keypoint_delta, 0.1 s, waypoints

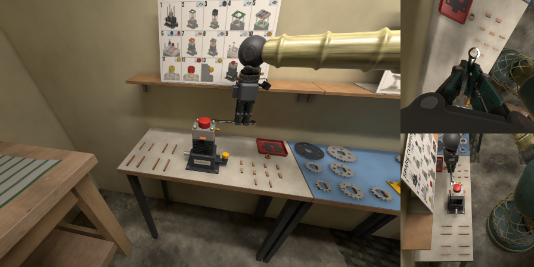R 161 290 512, 1 100 1, -7 1 -100, 12. Camera 509, 0 57 82, 100 0 0

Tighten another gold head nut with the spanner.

R487500457505499484492499513
